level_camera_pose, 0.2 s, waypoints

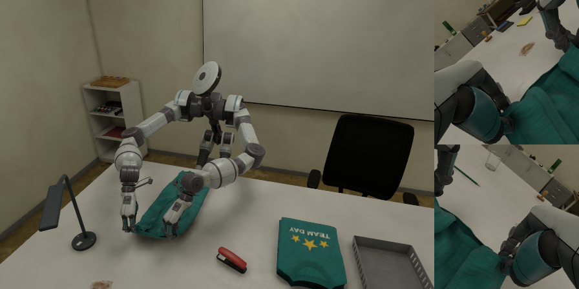R -390 957 898, 0 99 -10, 2 -10 -99, 0, tips 21 55 150, 32 68 154, 6 66 152. L -192 956 865, -4 100 -9, 51 10 86, 2, tips 22 -49 152, 29 -72 155, 6 -70 154. Base. Camera 1051, 1 49 87, 100 -1 0
R402739474500599490502490401000t500500500i500500500m500500500 L452739466496600491551510586002t500500500i500500500m500500500 B500500500

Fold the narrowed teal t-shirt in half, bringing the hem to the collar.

R402739475t504524488i497481491m500494497 L452739466496600491551510585000t503471487i500524490m501511495
